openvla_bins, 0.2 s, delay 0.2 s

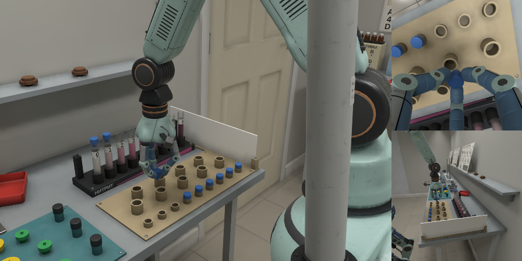R -97 99 904, -1 92 39, -100 -4 8, 15, tips 0 -16 146, 13 7 147, -14 8 146. Base. Camera 546, 1 -92 -40

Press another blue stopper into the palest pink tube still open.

108 97 143 130 109 120 1 128 128 128 128 128 128 128 128 128 128 128 128
